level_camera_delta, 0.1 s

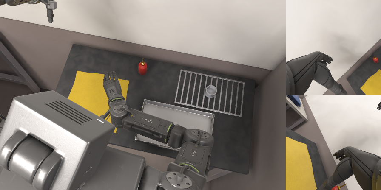R -117 1055 472, 5 85 53, -43 -46 78, 81, tips 13 -10 103, 18 89 104, 3 90 105, -11 90 102, -24 88 86. L -252 678 567, 0 100 0, -28 0 -96, 81, tips 13 10 103, 18 -89 104, 3 -90 105, -11 -90 102, -24 -88 86. Base. Camera 1199, 1 92 38, 100 -1 0

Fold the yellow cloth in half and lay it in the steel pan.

R504543460476531522500t500500500i500500500m500500500r500500500l500500500 L500500500500500500500
